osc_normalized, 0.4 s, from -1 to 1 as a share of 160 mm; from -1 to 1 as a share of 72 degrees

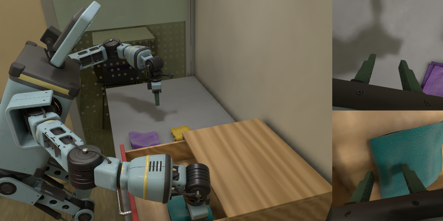R 515 -606 53, 1 26 -97, 0 97 26, 56. L 568 107 105, 0 0 -100, -15 -99 0, 46. Base. Camera 315 -1183 793, 20 85 -50, 97 -25 -5

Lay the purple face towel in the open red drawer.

[0.002, -0.011, 0.016, 0.000, 0.000, 0.000, -0.01, 0.000, 0.000, 0.000, 0.000, 0.000, 0.000, 0.16, 0.000, 0.000, 0.000]
